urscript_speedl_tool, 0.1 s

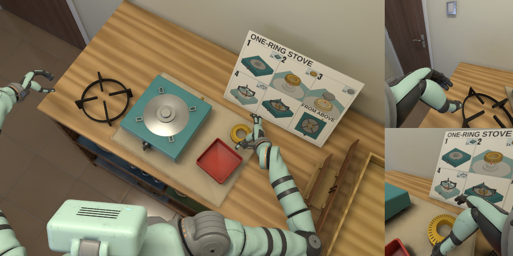R 186 1287 497, -57 77 28, 45 1 89, 81, tips 12 -31 89, 18 110 90, 4 110 91. L -488 1144 620, 68 71 17, 24 0 -97, 36, tips 13 -15 105, 18 -63 106, 3 -64 105. Base. Camera 1340, 0 93 37, 100 0 0

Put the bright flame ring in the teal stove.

speedl(in_tool([-0.029, 0.003, 0.043, 0.00, 0.00, 0.00]), a=5) # right
rq_move(0) # right
set_thumb([0.000, 0.047, 0.037]) # right
set_index([0.000, -0.044, 0.033]) # right
set_middle([0.000, -0.047, 0.037]) # right
speedl(in_tool([0.000, 0.000, 0.000, 0.00, 0.00, 0.00]), a=5) # left
rq_move(140) # left
set_thumb([0.000, 0.000, 0.000]) # left
set_index([0.000, 0.000, 0.000]) # left
set_middle([0.000, 0.000, 0.000]) # left
set_base([0.000, 0.000, 0.00])
